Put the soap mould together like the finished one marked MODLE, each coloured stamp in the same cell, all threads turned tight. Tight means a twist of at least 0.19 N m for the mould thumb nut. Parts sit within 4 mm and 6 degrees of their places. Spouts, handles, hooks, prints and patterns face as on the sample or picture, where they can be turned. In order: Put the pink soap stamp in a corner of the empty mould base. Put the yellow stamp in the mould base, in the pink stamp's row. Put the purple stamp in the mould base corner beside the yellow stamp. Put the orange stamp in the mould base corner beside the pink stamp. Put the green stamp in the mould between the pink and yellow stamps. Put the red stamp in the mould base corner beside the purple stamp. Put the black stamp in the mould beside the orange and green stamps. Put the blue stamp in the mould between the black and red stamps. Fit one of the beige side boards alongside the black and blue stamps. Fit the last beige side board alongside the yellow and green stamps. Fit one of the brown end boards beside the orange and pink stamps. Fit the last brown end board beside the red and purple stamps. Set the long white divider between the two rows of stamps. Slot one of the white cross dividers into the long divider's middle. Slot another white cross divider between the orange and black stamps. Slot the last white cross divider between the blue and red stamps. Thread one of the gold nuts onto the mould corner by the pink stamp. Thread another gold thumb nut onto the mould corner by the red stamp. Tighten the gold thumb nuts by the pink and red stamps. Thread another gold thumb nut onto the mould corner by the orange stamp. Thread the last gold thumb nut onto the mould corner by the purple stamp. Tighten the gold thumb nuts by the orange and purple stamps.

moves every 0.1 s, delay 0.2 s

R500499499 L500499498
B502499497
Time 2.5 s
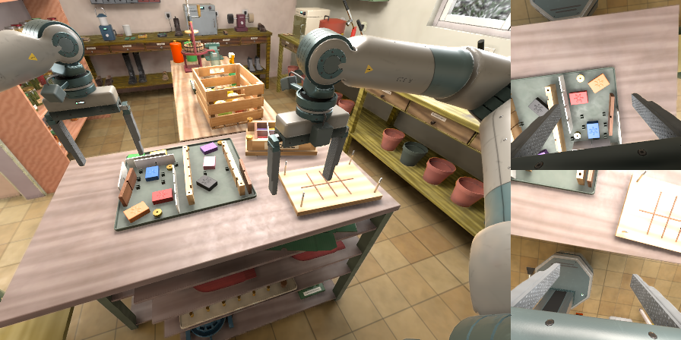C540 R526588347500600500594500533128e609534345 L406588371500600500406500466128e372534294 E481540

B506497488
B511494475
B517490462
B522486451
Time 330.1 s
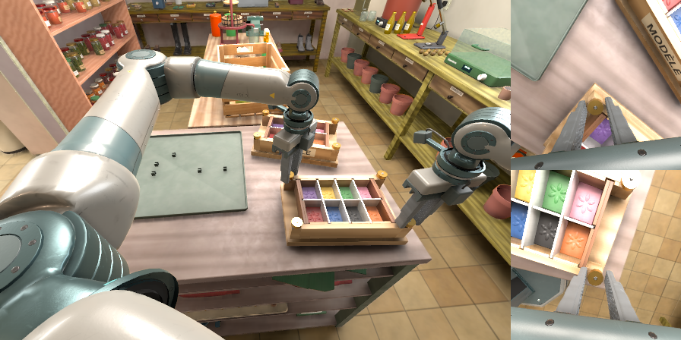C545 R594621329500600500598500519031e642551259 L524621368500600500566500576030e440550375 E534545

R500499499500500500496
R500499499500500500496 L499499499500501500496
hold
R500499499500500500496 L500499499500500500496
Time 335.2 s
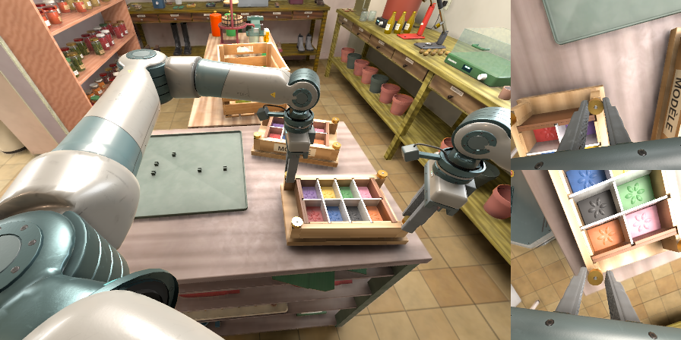C545 R594621329500600500530500595034e642554259 L524621368500600500501500600025e440550375 E534545

R500499499501427500500
R500499499500427500500e500498500
R500499499500427500500
R500499499500427500500
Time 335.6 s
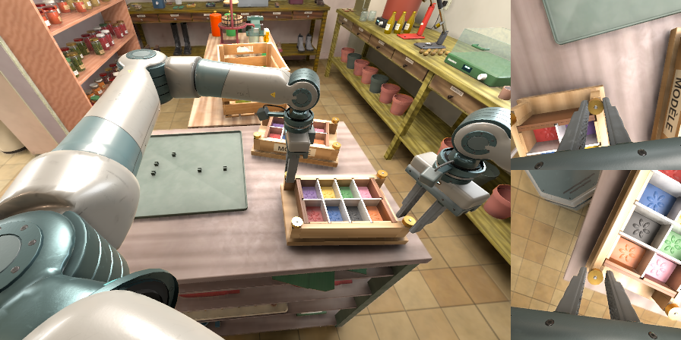C545 R594621329500600500442500581034e642554259 L524621368500600500501500600025e440550375 E534545

R500500499500427500500
R500500499500427500500
R500499499500427500500
R499499499500427500500
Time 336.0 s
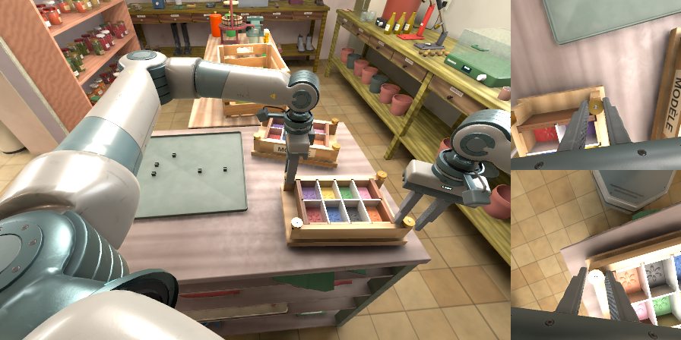C545 R594622329500600500402500522034e642555259 L524621368500600500501500600025e440550375 E534545

R499499499500427500500
R500499499500427500500e500497501 Le502501501
R500499499500427500500
R500499499500427500500
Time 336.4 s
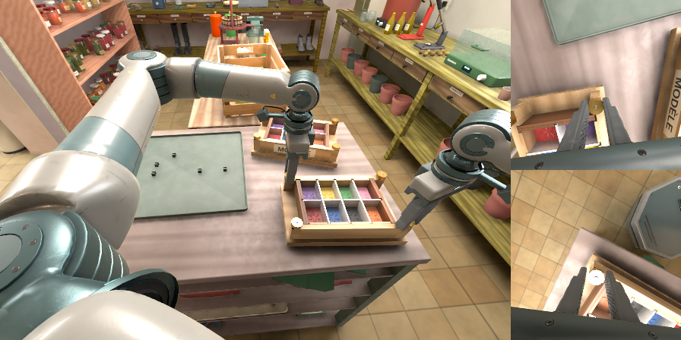C545 R594622329501600500424500435034e642554259 L524621368500600500501500600025e440550375 E534545

R500499499500427501500
R500499499500427500500
R500499499500431500500
R499499499500450500500
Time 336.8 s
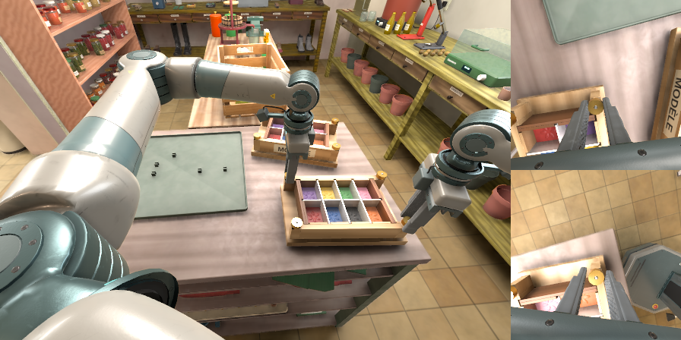C545 R594621329500600500487500401034e642554259 L524621368500600500500500600025e440550375 E534545

hold
R500499499500490500500
R500499499500498500496
hold
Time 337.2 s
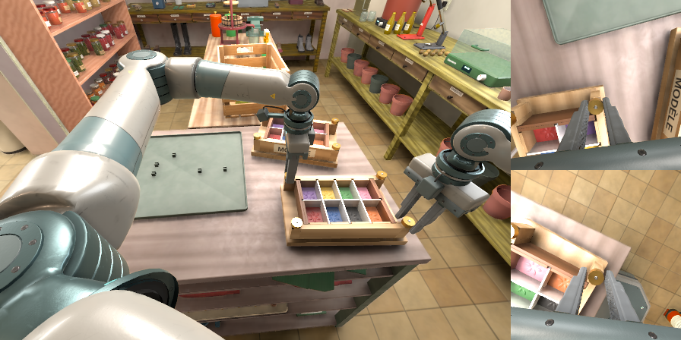C545 R594621329500600500540500408034e642554259 L524621368500600500500500600025e440550375 E534545

R500499499500500500496
hold
R500499499500500500496
hold
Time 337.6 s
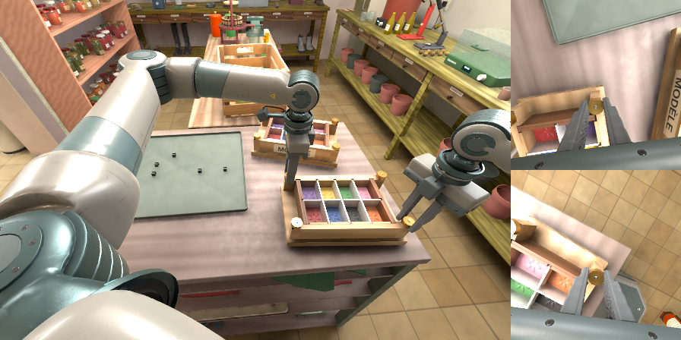C545 R594621329500600500540500409027e642554259 L524621368500600500500500600025e440550375 E534545

R500499500500500500496
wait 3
R500499500501522500500
R500499500500544500500
R499499499500562500500e500500501 Le502501501
